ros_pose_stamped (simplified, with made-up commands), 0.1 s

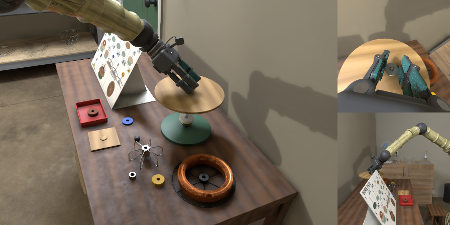R 1017 -311 206, 39 -66 -64, -86 -50 -1, 33. Camera 360 -819 697, 59 54 -60, 70 -72 4
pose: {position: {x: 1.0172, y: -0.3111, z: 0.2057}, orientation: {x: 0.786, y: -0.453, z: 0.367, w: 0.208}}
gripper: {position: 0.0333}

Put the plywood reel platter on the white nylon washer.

pose: {position: {x: 1.0175, y: -0.3114, z: 0.1703}, orientation: {x: 0.786, y: -0.452, z: 0.367, w: 0.208}}
gripper: {position: 0.0198}
